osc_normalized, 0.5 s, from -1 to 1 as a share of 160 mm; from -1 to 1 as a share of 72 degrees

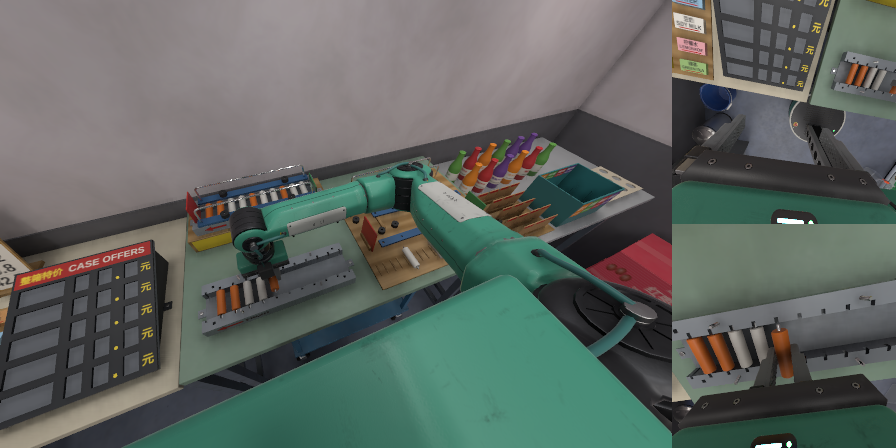R 451 28 912, -1 0 -100, -1 -100 0, 20. L 352 415 1172, 0 0 -100, 0 -100 0, 110. Base. Head -22 50. Camera 126 -25 1475, 59 -24 -77, -37 -93 0

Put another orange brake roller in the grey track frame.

[-0.001, 0.024, -0.090, 0.000, 0.000, 0.000, 0.78, -0.001, -0.002, 0.001, 0.000, 0.000, 0.000, -1.00, 0.000, 0.000, 0.000, 0.000, 0.000]
